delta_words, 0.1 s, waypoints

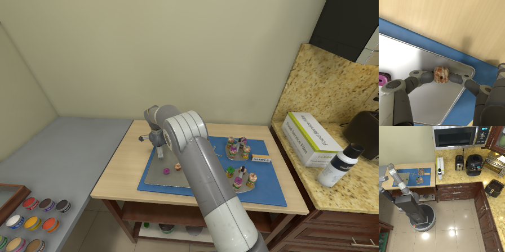R -174 724 651, -1 100 4, -22 -4 97, 30, tips 0 -29 158, 30 124 157, 0 25 161, -30 124 157. Base. Head -2 39. Camera 753, 0 63 78, 100 0 0

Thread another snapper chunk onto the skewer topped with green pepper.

R up 2 tipaway 0 close 14t500501499i500493506m500497497r500493506 B501500500
